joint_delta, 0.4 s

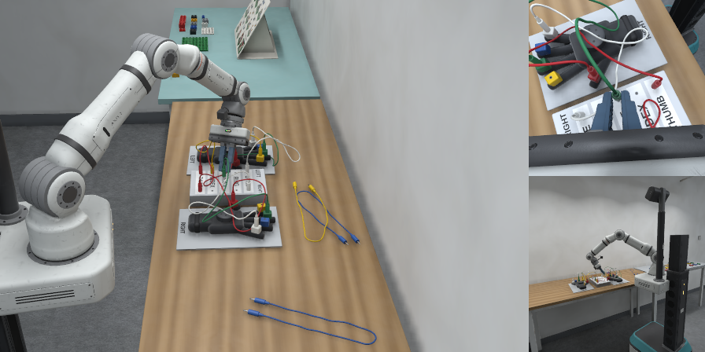R joints -41 53 76 -13 84 162, 500 312 115, -25 -52 -82, -90 44 0, 11. Torso joints 503. Base. Camera 247 -1302 1051, 19 84 -51, 98 -22 1

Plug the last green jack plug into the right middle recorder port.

R500519502500476503490
